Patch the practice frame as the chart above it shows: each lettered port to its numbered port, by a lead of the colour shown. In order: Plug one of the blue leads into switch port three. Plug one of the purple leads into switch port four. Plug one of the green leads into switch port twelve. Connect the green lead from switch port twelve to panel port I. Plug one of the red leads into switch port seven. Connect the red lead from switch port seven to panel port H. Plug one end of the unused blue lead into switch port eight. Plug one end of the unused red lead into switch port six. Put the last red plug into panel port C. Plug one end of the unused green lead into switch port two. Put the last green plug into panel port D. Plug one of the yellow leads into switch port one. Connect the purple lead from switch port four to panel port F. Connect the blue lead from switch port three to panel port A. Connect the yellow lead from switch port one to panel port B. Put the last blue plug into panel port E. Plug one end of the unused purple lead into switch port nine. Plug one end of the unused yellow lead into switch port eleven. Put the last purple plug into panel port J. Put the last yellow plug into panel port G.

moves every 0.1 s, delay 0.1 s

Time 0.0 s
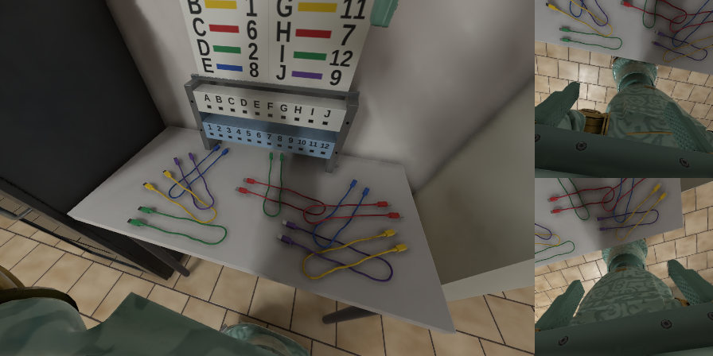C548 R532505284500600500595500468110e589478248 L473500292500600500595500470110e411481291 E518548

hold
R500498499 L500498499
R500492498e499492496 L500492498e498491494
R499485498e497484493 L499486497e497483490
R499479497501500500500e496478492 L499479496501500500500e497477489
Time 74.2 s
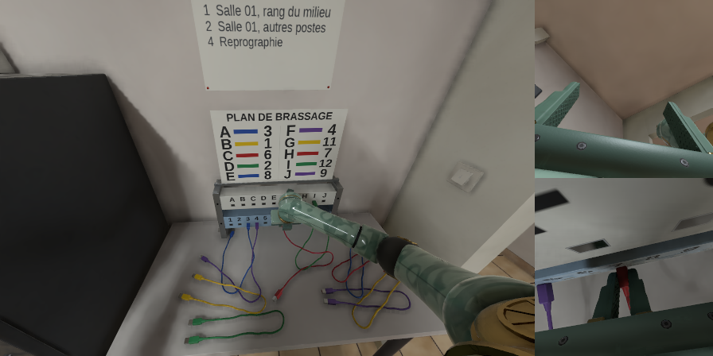C532 R517642384496587548600501506013e576592312 L404537232515401507577507436110e435616173 E475532

hold
hold
hold
R501499499
hold
hold
hold
R500499499
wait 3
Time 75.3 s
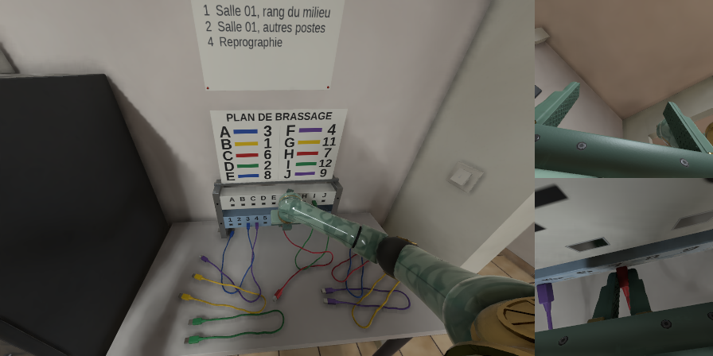C532 R517642384497587549600501506013e576592312 L404537232515401507577507436110e435616173 E475532

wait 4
R500499499500500500511
R501500499
hold
hold
R500498499
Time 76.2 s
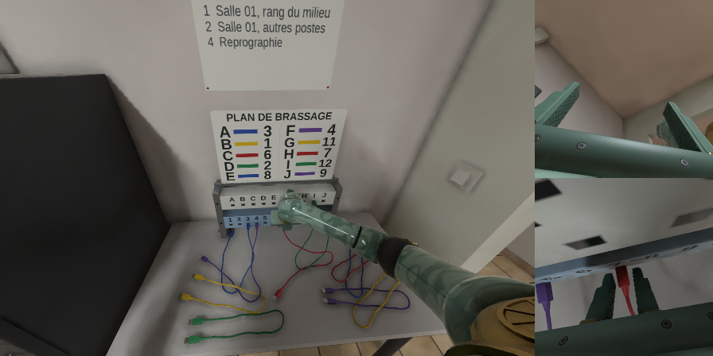C532 R517642384497587549600501506024e576592313 L404537232515401507577507436110e435616173 E475532

R501492494500498500500
R501486489500494500500
R501478483500485500500
R500472478499477499500
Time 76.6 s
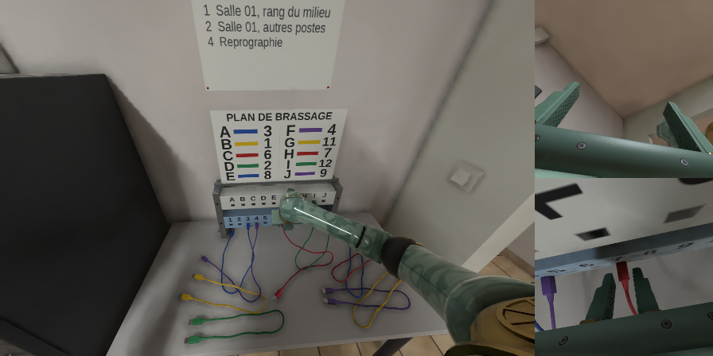C532 R517638381493587548599501513024e581590312 L404537232515401507577507436110e435616173 E475532

R500470475499471499500
R499470474499468500500
R498471473499466500500
R497473472499466499500
